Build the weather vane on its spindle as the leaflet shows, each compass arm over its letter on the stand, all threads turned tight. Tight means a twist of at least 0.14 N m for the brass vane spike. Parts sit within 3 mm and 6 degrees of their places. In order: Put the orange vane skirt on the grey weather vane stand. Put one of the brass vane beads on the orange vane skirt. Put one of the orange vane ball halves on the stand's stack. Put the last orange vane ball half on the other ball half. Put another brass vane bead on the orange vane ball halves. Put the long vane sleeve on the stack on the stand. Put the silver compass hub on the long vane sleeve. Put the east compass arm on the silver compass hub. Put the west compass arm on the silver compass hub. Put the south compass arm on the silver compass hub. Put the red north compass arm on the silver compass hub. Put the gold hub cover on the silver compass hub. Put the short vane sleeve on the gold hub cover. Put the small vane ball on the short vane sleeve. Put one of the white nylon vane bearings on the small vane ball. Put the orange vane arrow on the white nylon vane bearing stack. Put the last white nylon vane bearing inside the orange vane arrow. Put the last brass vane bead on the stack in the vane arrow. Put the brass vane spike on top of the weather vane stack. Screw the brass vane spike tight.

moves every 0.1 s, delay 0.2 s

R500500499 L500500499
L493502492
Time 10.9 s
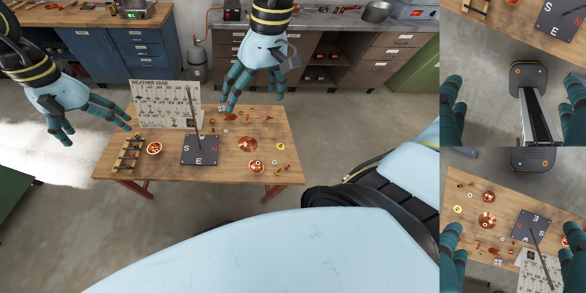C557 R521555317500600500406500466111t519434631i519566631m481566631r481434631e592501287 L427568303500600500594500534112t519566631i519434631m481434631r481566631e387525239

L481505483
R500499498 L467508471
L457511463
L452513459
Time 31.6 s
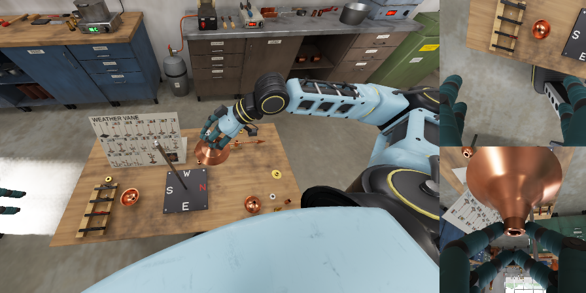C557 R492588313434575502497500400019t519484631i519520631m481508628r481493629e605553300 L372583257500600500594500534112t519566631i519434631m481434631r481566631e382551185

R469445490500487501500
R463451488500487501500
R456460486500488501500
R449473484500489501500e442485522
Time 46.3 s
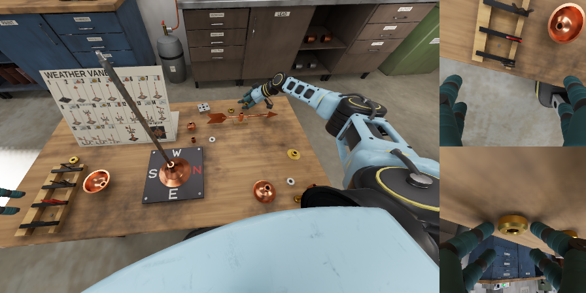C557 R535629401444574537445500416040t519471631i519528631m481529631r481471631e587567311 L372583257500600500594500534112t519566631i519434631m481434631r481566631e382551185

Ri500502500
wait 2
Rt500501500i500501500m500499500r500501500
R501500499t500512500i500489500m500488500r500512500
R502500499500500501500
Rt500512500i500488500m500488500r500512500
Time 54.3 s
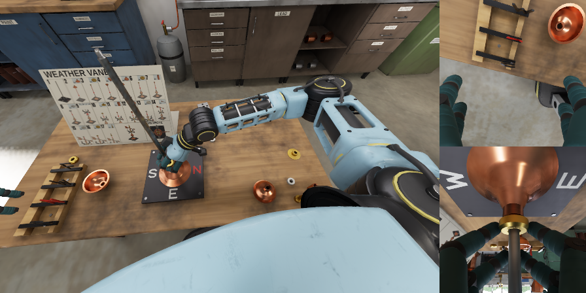C557 R455610302433574492512500401028t518479632i519524631m481509628r481491628e567559319 L372583257500600500594500534112t519566631i519434631m481434631r481566631e382551185

Rt500492499i500506499m500516502r500484502
Rt500496500i500502500m500514502r500486502
Ri500498500
Rm500505501r500495501
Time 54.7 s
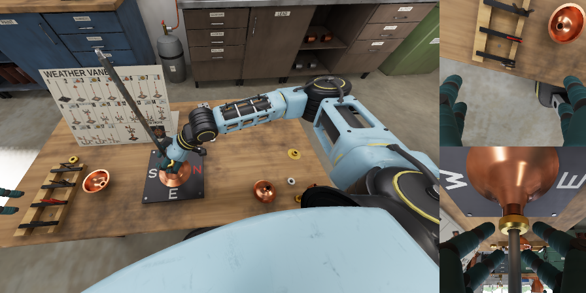C557 R455610302434574492512499401045t518471631i519532631m481521630r481479630e567559319 L372583257500600500594500534112t519566631i519434631m481434631r481566631e383551185

hold
hold
R515493501t500488500i500511500m500512500r500487500e513493498
R528486502t500476500i500523500m500524500r500476500e528487496
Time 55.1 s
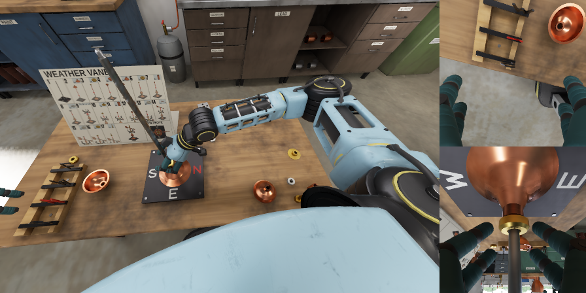C557 R455610302434574492512499401043t518470631i519530631m481529631r481471631e567559319 L372583257500600500594500534112t519566631i519434631m481434631r481566631e383551185

R539479505501501500500t500476500i500524500m500524500r500476500
R542475509501502500500
R540468517500505500500m500509499
R535461525500509499500
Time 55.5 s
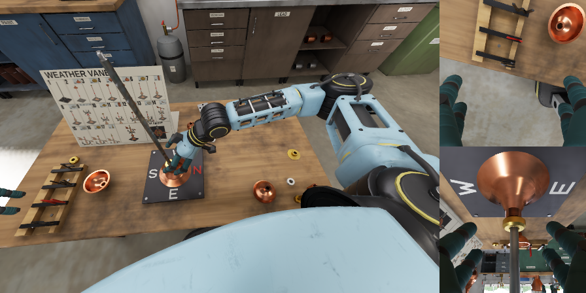C557 R465605304433574493511500401085t518448632i519550632m481549632r481451632e575556318 L372583257500600500594500534112t519566631i519434631m481434631r481566631e383551185

R531457532500512499500r500498500
R528455535500514499500
R527454536500514499500
R527454536499515499500
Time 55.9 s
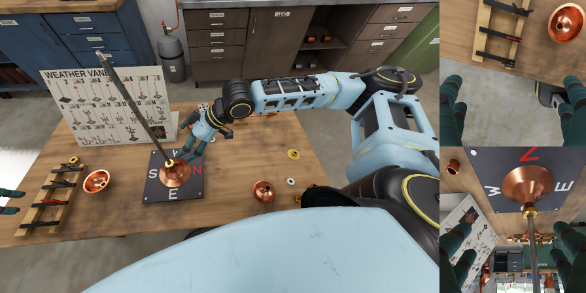C557 R477592313434575501499500400093t518445631i519555632m481555631r481446631e589550313 L372583257500600500594500534112t519566631i519434631m481434631r481566631e382551185

R527454536500515500500
R527454536500515500500e513483489
R529454536500515499500
R531455536500516499500
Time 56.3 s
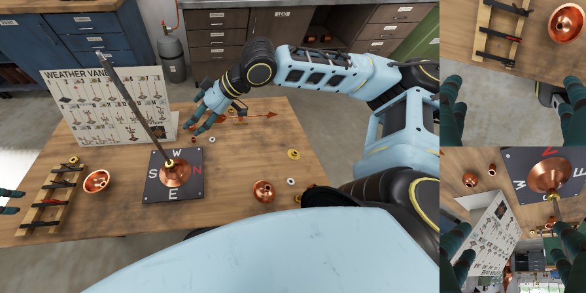C557 R486576327435575512481500402093t518445631i519555632m481555631r481445631e596544308 L372583257500600500594500534112t519566631i519434631m481434631r481566631e382551185

R535459535500517499500
R540462533500519499500
R545467530500520499500
R550472528500522499500
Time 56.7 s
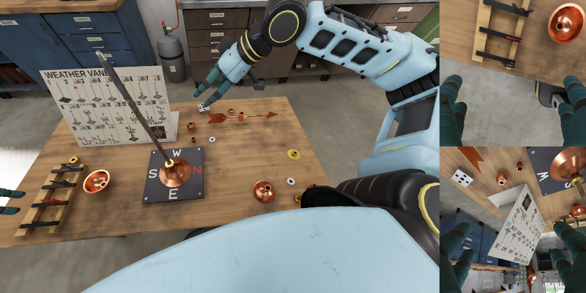C557 R497561340440576525462500407093t518445631i519555632m481555631r481445631e601540304 L372583257500600500594500534112t519566631i519434631m481434631r481566631e382551185

R555480525499522499500
R558485522499523499500
R561492517499523499500
R562498513500523499500
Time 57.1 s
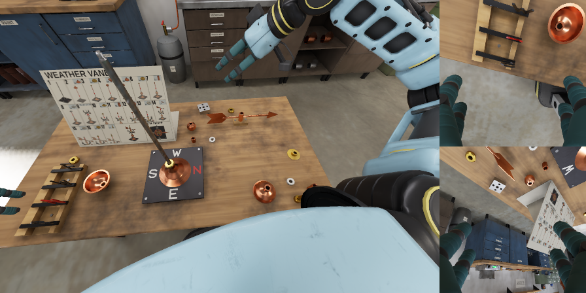C557 R515552350449577538440499420093t518445631i519555632m481555631r481445631e606539299 L372583257500600500594500534112t519566631i519434631m481434631r481566631e382551185

R563504509499523499500
R563508506499522498500
R563511504499522498500
R561512503499521499500
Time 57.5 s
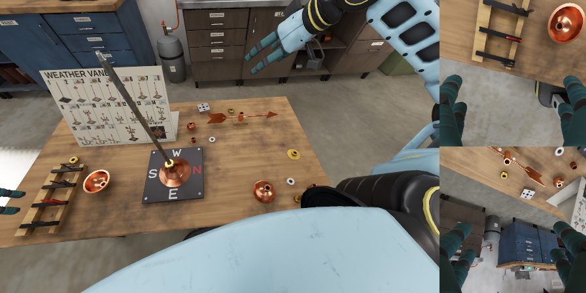C557 R537552355461577550420499440093t518445631i519555632m481555631r481445631e614542289 L372583257500600500594500534112t519566631i519434631m481434631r481566631e382551185

R553511502499518499500
R541508501499514499500
R524505500500509499500
hold
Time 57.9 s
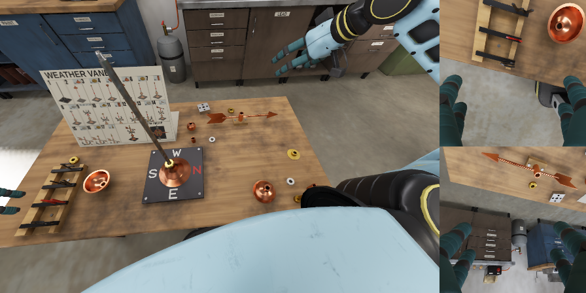C557 R558556357475578557408499460093t518445631i519555632m481555631r481445631e620545278 L372583258500600500594500534112t519566631i519434631m481434631r481566631e382551185

hold
hold
hold
B498506496
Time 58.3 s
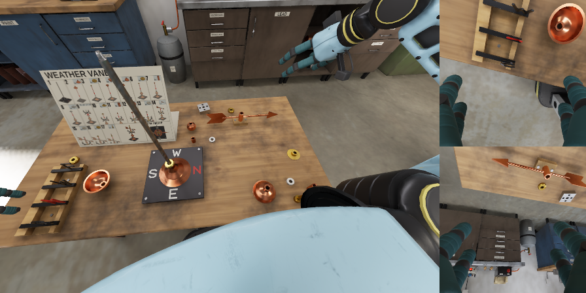C557 R562557357478579558406500466093t518445631i519555632m481555631r481445631e621546274 L372583258500600500594500534112t519566631i519434631m481434631r481566631e382551185

B494517490
R499498498 B490529483
B487539476
B484548471
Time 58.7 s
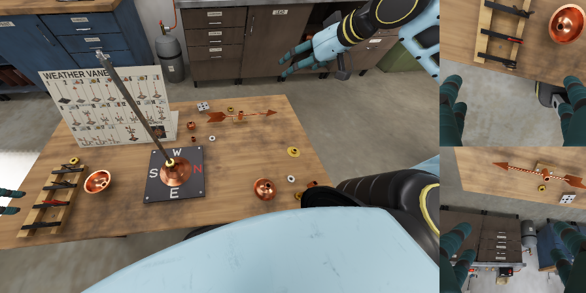C557 R562557356478579558406499466093t518445631i519555632m481555631r481445631e621546275 L371583257500600500594501534112t519566631i519434631m481434631r481566631e382551184

B482554467
B481559464
B481561463
B481560463
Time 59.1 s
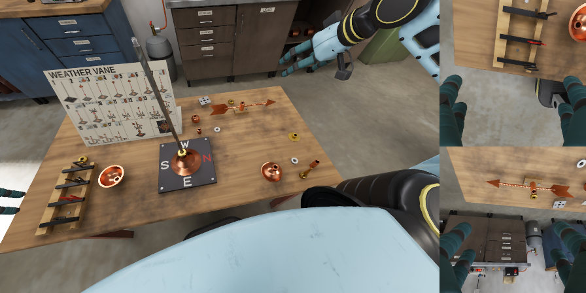C557 R562557357479579558406500466093t518445631i519555632m481555631r481445631e623546278 L371583257500600500594500534112t519566631i519434631m481434631r481566631e385551186

B482556465
B483550469
B486543474
B489533480
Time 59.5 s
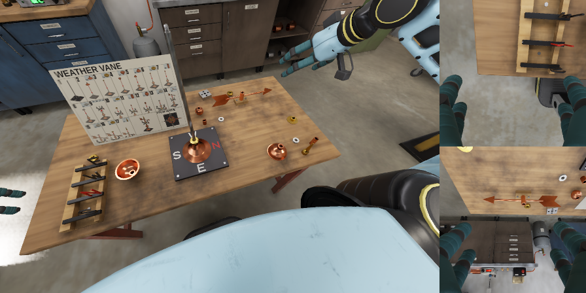C557 R562557357479578558406500466093t518445631i519555632m481555631r481445631e623546278 L372583258500600500594500534112t519566631i519434631m481434631r481566631e385551186

B492522486
B496510493
hold
hold
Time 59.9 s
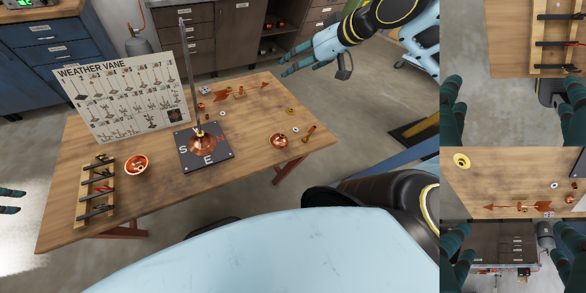C557 R563556357479578558406500466093t518445631i519555632m481555631r481445631e623546276 L372584258500600500594500534112t519566631i519434631m481434631r481566631e384551186

hold
hold
hold
hold
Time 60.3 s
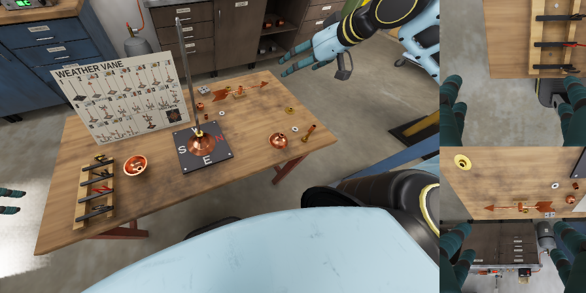C557 R562557357479579558406500466093t518445631i519555632m481555631r481445631e621546274 L372583258500600500594500534112t519566631i519434631m481434631r481566631e382551185

hold
hold
R500497499 L500497499
R500490499e500491500 L500491499e500491500
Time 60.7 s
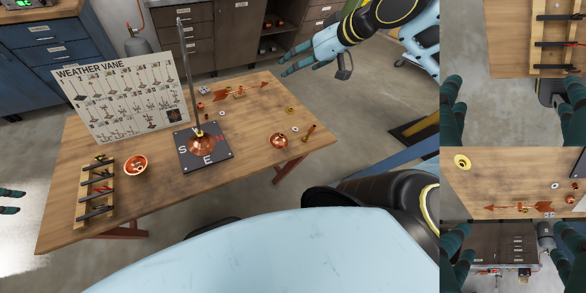C557 R562557357479579558406500466093t518445631i519555632m481555631r481445631e621546274 L372583258500600500594500534112t519566631i519434631m481434631r481566631e382551185

R500482499e500482500 L500482499e500482500
R501474499e500475500 L501474499e500475500
R501469499e499473502 L501469499e499473501
R501470499e499474502 L501470499e499474501
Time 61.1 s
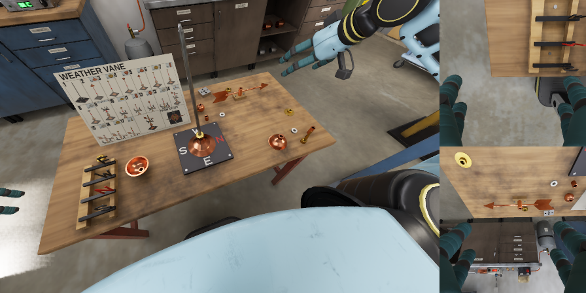C557 R562556357479579558406500466093t518445631i519555632m481555631r481445631e621547275 L372583258500600500594500534112t519566631i519434631m481434631r481566631e382552185

R500473499e499476502 L500473499e499475501
R500477499e500478501 L500477499e500478501
R500479499e500479500 L500479499e500478500
R501479499e500479500 L501479499e500478500
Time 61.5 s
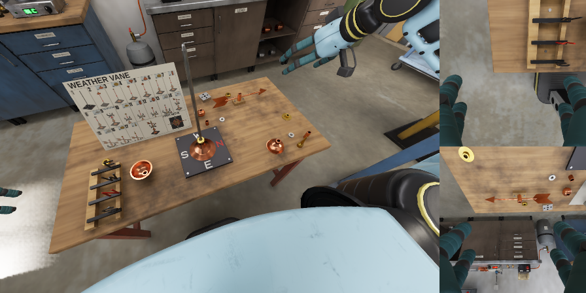C557 R562555357479579558406500466093t518445631i519555632m481555631r481445631e621546275 L372581257500600500594500534112t519566631i519434631m481434631r481566631e382551186

R501478499e500478500 L501478499e500478500
R501477499e500477500 L501477499e500478501
R500476499e500477500 L500476499e500477501
R500477499e500477500 L500477499e500477500
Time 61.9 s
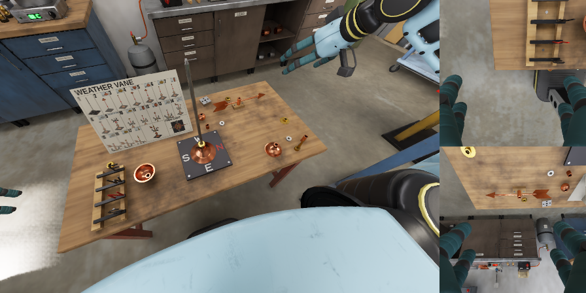C557 R562555357479579558406500466093t518445631i519555632m481555631r481445631e621546275 L372581257500600500594500534112t519566631i519434631m481434631r481566631e382551186

R500482499e501478498 L500482499e500478499
R501489499e501484497 L501489499e501484499
hold
hold
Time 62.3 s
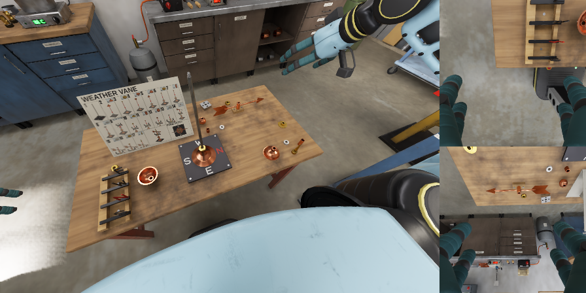C557 R562556357479579558406500466093t518445631i519555632m481555631r481445631e621546275 L372582257500600500594500534112t519566631i519434631m481434631r481566631e382551185

hold
R487490494500497500500
R473480489500494500500
R460470484500491499500
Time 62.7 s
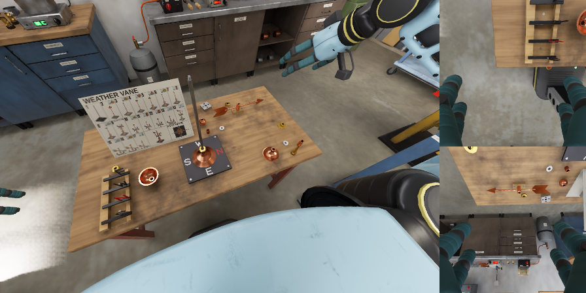C557 R562556357479579558406500466093t518445631i519555632m481555631r481445631e621545274 L372583257500600500594500534112t519566631i519434631m481434631r481566631e382551185

R453465482500489500500 L499500499
R448465481500487500500
R445469479499487500500e477482536
R443475478499486500500
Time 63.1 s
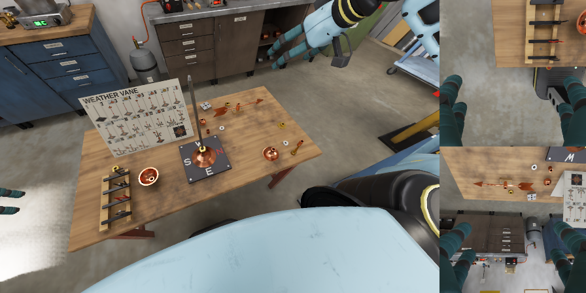C557 R548546352473579555410500455093t518445631i519555632m481555631r481445631e618543283 L372583257500600500594500534112t519566631i519434631m481434631r481566631e382551185

R442481477500486500500 L501499499
R440488477500485500500
R439493476500485500500
R439497476499485500500
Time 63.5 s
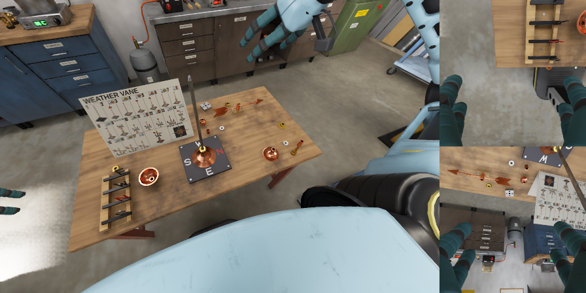C557 R527538344465579550419501441093t518445631i519555632m481555631r481445631e609537296 L372583257500600500594500534112t519566631i519434631m481434631r481566631e382551185

R439499476499485501500e464486525
R439500476499485501500e461486523
R439500476500485501500e458486521
R439500476500485501500e456488519
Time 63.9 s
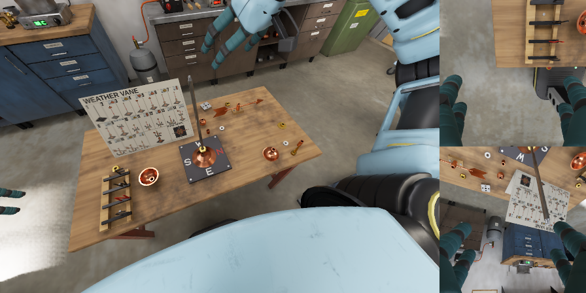C557 R504537335457580542431501428093t518445631i519555632m481555631r481445631e596531306 L372583257500600500594500534112t519566631i519434631m481434631r481566631e382551185

R438500476500484501500e453489517
R439500477500484501500e451490514
R439500476500485501500
R439502476500485501500
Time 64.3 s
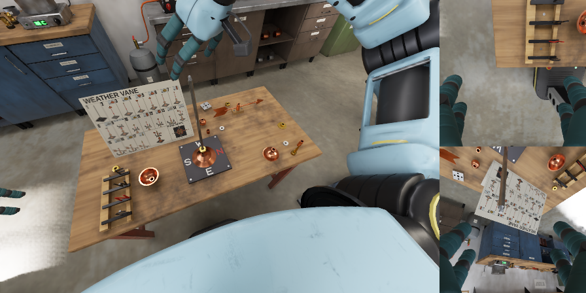C557 R482537327450580532446501416093t518445631i519555632m481555631r481445631e580526313 L372583257500600500594500534112t519566631i519434631m481434631r481566631e383551185

R440505476500485501500
R443515478500486501500
R449527481500488501500e460509503
R460542485500490501500e473516504
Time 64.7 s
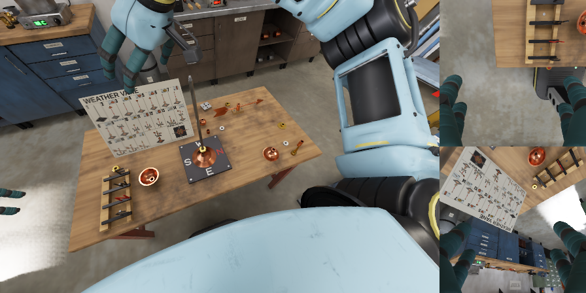C557 R460538318446581522462500407093t518445631i519555632m481555631r481445631e561524317 L372583257500600500594500534112t519566631i519434631m481434631r481566631e383551185

R471554489500492501500e482521505
R481561492
R487565494500496501500
R489566495500497501500
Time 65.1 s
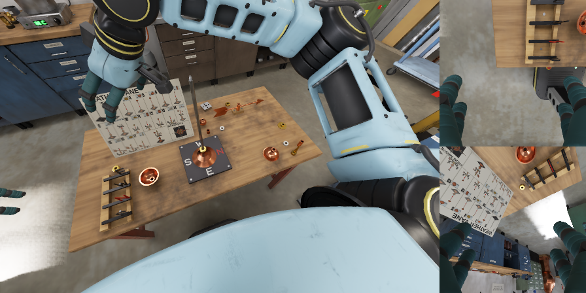C557 R445554313444581516473500404093t518445631i519555632m481555631r481445631e549528318 L372583257500600500594500534112t519566631i519434631m481434631r481566631e383551185

R490566495500497501500
R490566496500497501500
R490567496500497500500e492529501
R490567496500497500500
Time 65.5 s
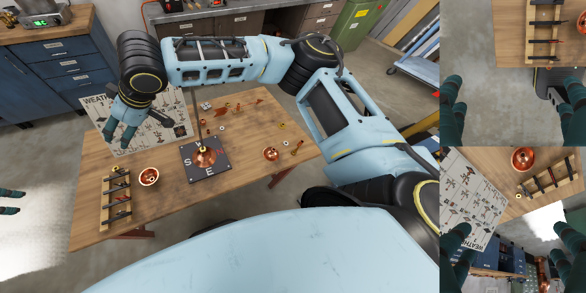C557 R440577311443581513477500403093t518445631i519555632m481555631r481445631e547538320 L372583257500600500594500534112t519566631i519434631m481434631r481566631e383551185

R490566495500497500500
R491566496500497501500
R491567496
R491567496501498500500
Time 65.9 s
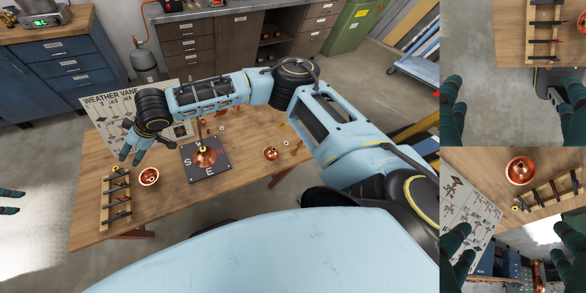C557 R436600309443581511481500402093t518445631i519555632m481555631r481445631e543549320 L372583257500600500594500534112t519566631i519434631m481434631r481566631e383551185

R490567495501497500500
R490566495501497500500e483532487
R491565496500497501500e482532485
R493556497
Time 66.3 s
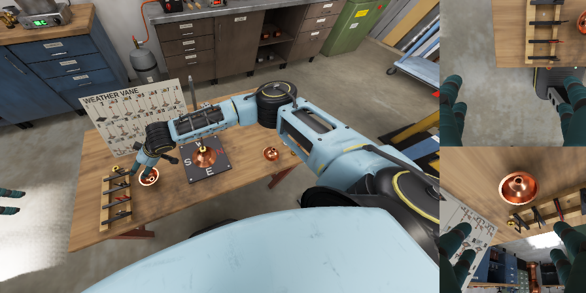C557 R431624307442581509485500401093t518445631i519555632m481555631r481445631e537561317 L372583257500600500594500534112t519566631i519434631m481434631r481566631e383551185

R496544497500498500500
R499526498501499500500
R501512499
hold
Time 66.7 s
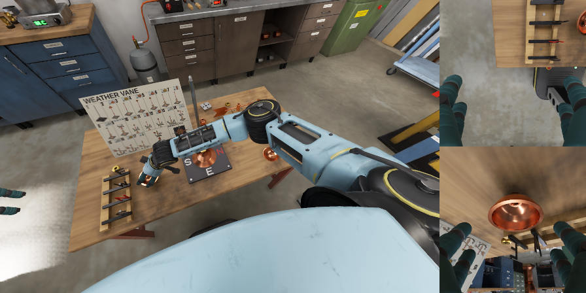C557 R428643306442581507488500401093t518445631i519555632m481555631r481445631e532571312 L372583257500600500594500534112t519566631i519434631m481434631r481566631e383551185

hold
hold
R496503500501500508500
R491507500502500515500
R488510500503500522500
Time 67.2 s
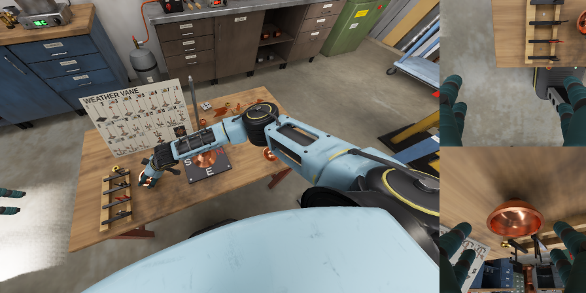C557 R428645306442581508488500401093t518445631i519555632m481555631r481445631e531573311 L372583257500600500594500534112t519566631i519434631m481434631r481566631e383551185

R487512499503500525500
R488513499503500524500
R490515499503500520500m500499500
R493516500502500514500t500503500i500495501m500493501r500506501
